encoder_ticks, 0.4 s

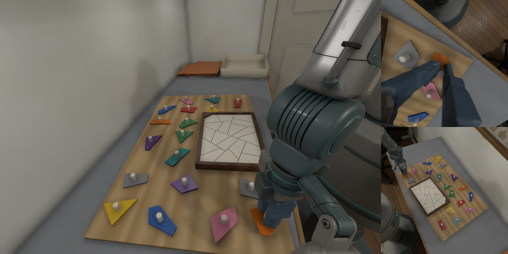R joints -64 34 127 -1 19 25, 220 380 48, 1 0 -100, -64 77 -1, 12. Torso joints 174. Base. Camera 222 606 428, 52 -62 -59, -80 -59 -8
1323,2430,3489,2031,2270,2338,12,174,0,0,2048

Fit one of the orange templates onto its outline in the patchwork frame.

1396,2371,3512,2027,2308,2505,8,174,0,0,2048
